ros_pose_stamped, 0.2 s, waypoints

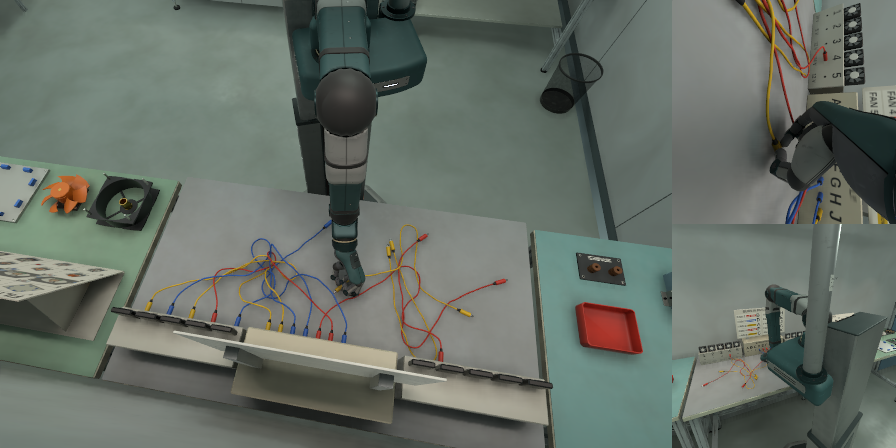R 532 -91 7, 26 -52 -81, 87 50 -4, 0, tips 18 34 107, 19 55 107, 6 45 62. Base. Camera 790 -132 943, -44 6 -90, 17 98 -1
pose: {position: {x: 0.5321, y: -0.0906, z: 0.0073}, orientation: {x: 0.473, y: 0.827, z: -0.167, w: 0.255}}
gripper: {position: 0.0004}
thumb: {thumb_x: 0.0178, thumb_y: 0.0343, thumb_z: 0.1071}
index: {index_x: 0.0188, index_y: 0.0547, index_z: 0.1074}
middle: {middle_x: 0.0064, middle_y: 0.0447, middle_z: 0.0622}
base: {forward: 0.0000, left: 0.0000, turn_left: 0.000}

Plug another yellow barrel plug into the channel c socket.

pose: {position: {x: 0.5321, y: -0.0906, z: 0.0048}, orientation: {x: 0.473, y: 0.827, z: -0.168, w: 0.255}}
gripper: {position: 0.0005}
thumb: {thumb_x: 0.0188, thumb_y: 0.0388, thumb_z: 0.1045}
index: {index_x: 0.0198, index_y: 0.0512, index_z: 0.1054}
middle: {middle_x: 0.0064, middle_y: 0.0448, middle_z: 0.0622}
